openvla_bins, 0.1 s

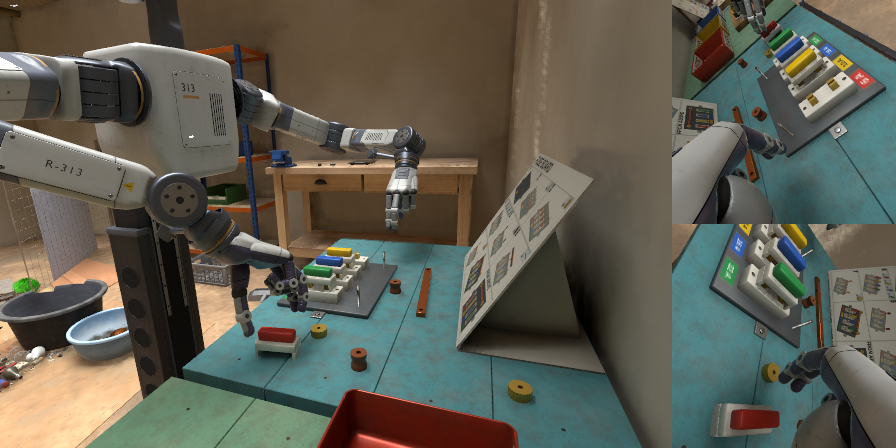R -94 139 559, 27 96 1, 68 -20 71, 78, tips 15 0 124, 24 93 126, 6 93 125, -10 40 66, -21 39 59. L 160 -11 971, 5 97 25, 36 -25 90, 96, tips 15 12 123, 23 -102 126, 6 -106 125, -10 -40 66, -21 -39 60. Base. Camera 1138, -5 -97 -25

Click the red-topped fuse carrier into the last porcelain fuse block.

128 128 128 132 116 129 207 128 128 128 128 128 128 128 128 128 128 128 128 128 128 128 128 128 128 128 128 128 255 128 128 128 128 128 128 128 128 128 128 128 128 128 128 128 128 128 128
